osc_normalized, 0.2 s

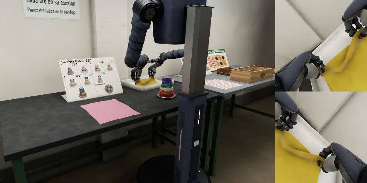R 547 -242 60, 1 0 -100, 97 26 1, 0, tips 17 43 122, 22 58 126, 4 57 125, -12 51 121, -28 53 109. L 523 -62 59, 1 0 -100, -100 1 -1, 0, tips 16 -46 123, 22 -59 125, 4 -56 125, -12 -53 122, -27 -54 109. Base. Camera -839 935 453, 77 -57 -28, -59 -81 1

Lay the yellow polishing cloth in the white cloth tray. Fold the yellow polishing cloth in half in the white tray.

[0.160, 0.025, -0.106, 0.002, 0.010, 0.003, 1.00, 0.000, 0.000, 0.000, 0.000, 0.000, 0.000, 0.000, 0.000, 0.000, 0.000, 0.000, 0.000, 0.000, 0.000, 0.000, 0.161, 0.022, -0.098, 0.000, 0.000, 0.000, 1.00, 0.000, 0.000, 0.000, 0.000, 0.000, 0.000, 0.000, 0.000, 0.000, 0.000, 0.000, 0.000, 0.000, 0.000, 0.000, 0.000, 0.000, 0.000]
